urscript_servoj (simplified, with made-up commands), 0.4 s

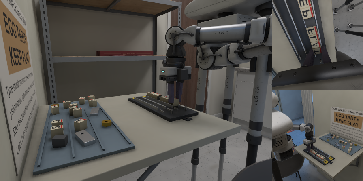R joints -86 99 77 144 74 91 32, 515 64 42, 0 0 -100, -100 0 0, 25. Torso joints 588. Base. Camera 913 515 194, -45 -87 -20, -88 47 -2
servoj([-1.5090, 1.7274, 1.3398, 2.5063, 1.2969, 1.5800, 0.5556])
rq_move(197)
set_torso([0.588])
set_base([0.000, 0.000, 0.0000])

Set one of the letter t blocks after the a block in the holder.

servoj([-1.5038, 1.7235, 1.3569, 2.5102, 1.3117, 1.5726, 0.5494])
rq_move(163)
set_base([0.000, 0.000, 0.0001])
